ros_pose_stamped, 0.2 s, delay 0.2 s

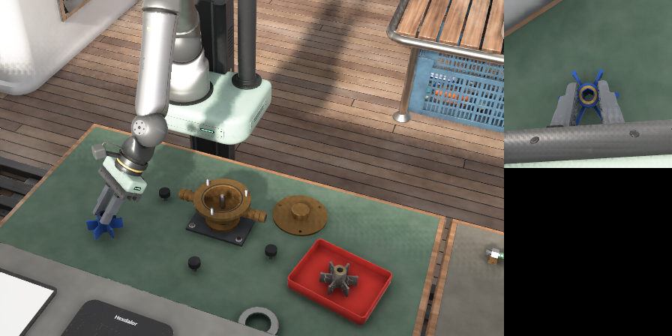R 606 79 69, 53 -32 -79, -52 -85 0, 23. Camera 1408 740 1081, -70 -27 -66, -37 93 1
pose: {position: {x: 0.6062, y: 0.0790, z: 0.0690}, orientation: {x: 0.910, y: -0.256, z: 0.316, w: 0.088}}
gripper: {position: 0.0234}

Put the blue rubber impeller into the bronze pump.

pose: {position: {x: 0.5762, y: 0.1302, z: 0.1363}, orientation: {x: 0.930, y: -0.168, z: 0.321, w: 0.061}}
gripper: {position: 0.0000}
